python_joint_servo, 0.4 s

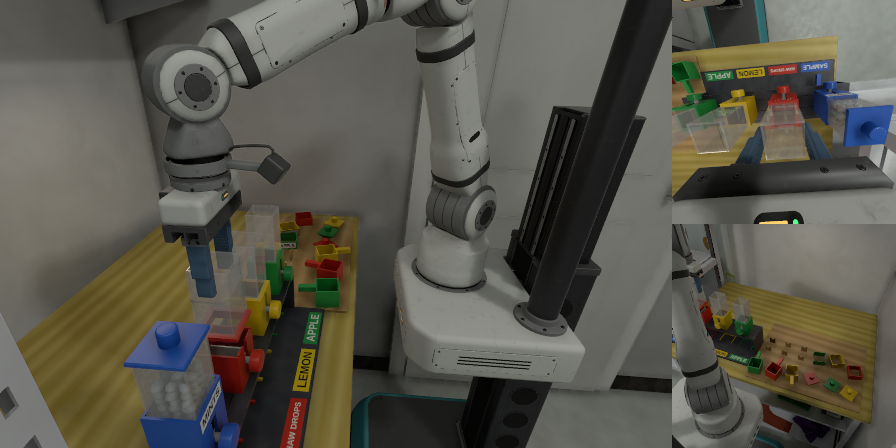R joints -40 18 97 0 65 41, 449 329 298, 0 -1 -100, 0 100 -1, 51. Torso joints 504. Base. Camera 275 688 549, 6 -90 -43, -100 -8 2
arm.servo_j([-0.703, 0.314, 1.691, -0.005, 1.142, 0.708])
arm.gripper.move(0.051)
torso.move(0.504)
base.move(0.000, 0.000, 0.000)

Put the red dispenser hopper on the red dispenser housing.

arm.servo_j([-0.697, 0.335, 1.721, 0.004, 1.089, 0.689])
arm.gripper.move(0.046)
